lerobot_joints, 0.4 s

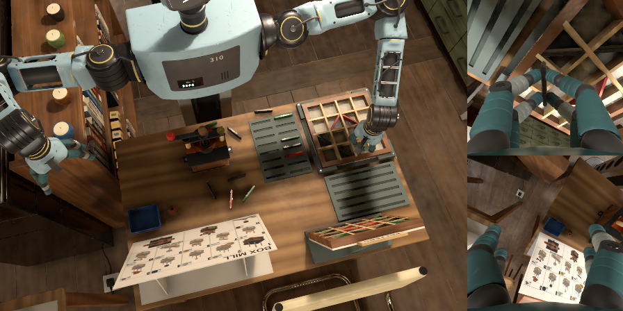R joints 97 102 -65 129 -70 115 91, 285 -393 353, 0 0 -100, -50 87 0, 112, tips 19 -66 131, 19 66 131, -19 66 131, -19 -66 131. L joints 53 100 -85 115 79 -63 60, 298 473 63, -5 6 -100, -76 -66 0, 0, tips 18 6 130, 19 -10 131, -19 -8 131, -19 8 130. Torso joints 749. Base. Camera 686 -37 1232, -35 6 -93, 23 97 -2
{"right_j1.pos": 96.7, "right_j2.pos": 101.9, "right_j3.pos": -65.1, "right_j4.pos": 128.6, "right_j5.pos": -70.2, "right_j6.pos": 115.0, "right_j7.pos": 91.0, "right_grip.pos": 100, "right_thumb_x.pos": 18.6, "right_thumb_y.pos": -65.9, "right_thumb_z.pos": 131.1, "right_index_x.pos": 18.6, "right_index_y.pos": 65.7, "right_index_z.pos": 131.2, "right_middle_x.pos": -18.6, "right_middle_y.pos": 65.7, "right_middle_z.pos": 131.2, "right_ring_x.pos": -18.6, "right_ring_y.pos": -65.7, "right_ring_z.pos": 131.2, "left_j1.pos": 52.8, "left_j2.pos": 100.5, "left_j3.pos": -84.8, "left_j4.pos": 115.5, "left_j5.pos": 78.9, "left_j6.pos": -62.8, "left_j7.pos": 60.0, "left_grip.pos": 0, "left_thumb_x.pos": 18.4, "left_thumb_y.pos": 5.8, "left_thumb_z.pos": 130.1, "left_index_x.pos": 18.6, "left_index_y.pos": -10.0, "left_index_z.pos": 130.9, "left_middle_x.pos": -18.6, "left_middle_y.pos": -8.2, "left_middle_z.pos": 130.7, "left_ring_x.pos": -18.6, "left_ring_y.pos": 7.8, "left_ring_z.pos": 130.0, "t1.pos": 749.0, "forward.pos": 0.0, "left.pos": 0.0, "turn_left.pos": 0.0}

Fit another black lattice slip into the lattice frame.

{"right_j1.pos": 96.7, "right_j2.pos": 101.9, "right_j3.pos": -65.1, "right_j4.pos": 128.6, "right_j5.pos": -70.2, "right_j6.pos": 115.0, "right_j7.pos": 91.0, "right_grip.pos": 100, "right_thumb_x.pos": 18.6, "right_thumb_y.pos": -65.8, "right_thumb_z.pos": 131.2, "right_index_x.pos": 18.6, "right_index_y.pos": 65.7, "right_index_z.pos": 131.2, "right_middle_x.pos": -18.6, "right_middle_y.pos": 65.7, "right_middle_z.pos": 131.2, "right_ring_x.pos": -18.6, "right_ring_y.pos": -65.7, "right_ring_z.pos": 131.2, "left_j1.pos": 51.9, "left_j2.pos": 99.1, "left_j3.pos": -85.8, "left_j4.pos": 112.3, "left_j5.pos": 78.5, "left_j6.pos": -60.7, "left_j7.pos": 59.2, "left_grip.pos": 0, "left_thumb_x.pos": 18.4, "left_thumb_y.pos": -21.6, "left_thumb_z.pos": 110.7, "left_index_x.pos": 18.6, "left_index_y.pos": 33.1, "left_index_z.pos": 94.5, "left_middle_x.pos": -18.6, "left_middle_y.pos": 32.4, "left_middle_z.pos": 94.9, "left_ring_x.pos": -18.6, "left_ring_y.pos": -31.2, "left_ring_z.pos": 97.1, "t1.pos": 749.0, "forward.pos": -0.1, "left.pos": 0.1, "turn_left.pos": 0.0}
